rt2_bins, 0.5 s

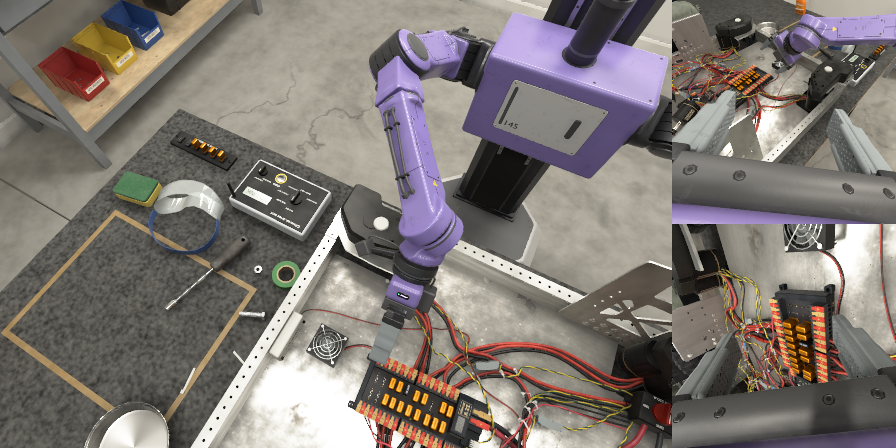R 742 -101 158, 69 5 -72, -72 -6 -69, 94. L 415 192 408, 61 -67 -41, -77 -61 -15, 94. Camera 905 -90 845, -40 -25 -88, -49 87 -2

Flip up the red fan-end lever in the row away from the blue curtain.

0 147 124 98 128 128 128 0 128 128 128 128 128 128 0
